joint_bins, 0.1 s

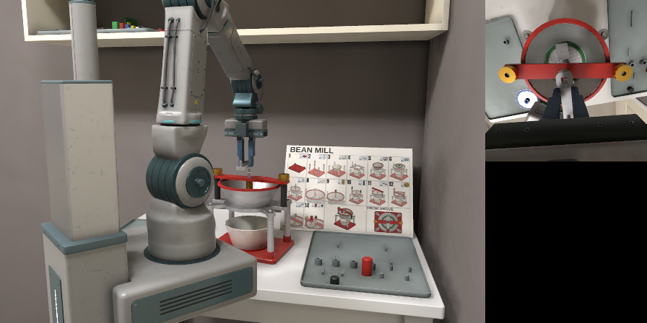R joints -11 2 20 125 -1 53 -3, 365 179 266, 0 0 -100, 56 -83 0, 17. Torso joints 489. Base. Camera -402 -861 495, 58 80 -17, 81 -59 0

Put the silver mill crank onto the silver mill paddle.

128 128 128 128 128 127 128 1 128 128 128 128
